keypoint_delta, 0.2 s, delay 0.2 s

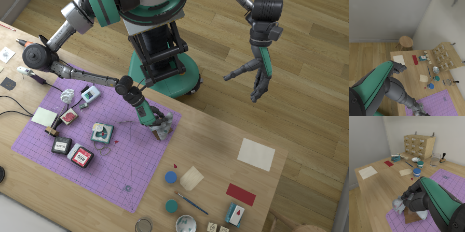R -44 935 249, 61 79 6, 11 0 -99, 0, tips 12 41 124, 23 49 125, 6 45 62, -10 43 56, -22 42 51. L 204 657 272, -59 64 -49, -80 -43 41, 96, tips 15 12 123, 21 -106 124, 4 -106 125, -13 -107 122, -28 -104 102. Camera 1046, 0 96 27, 100 0 0

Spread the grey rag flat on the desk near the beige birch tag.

R529413498506499482501499481t504512496i497488494m500500500r500500500l500500500 L500500500
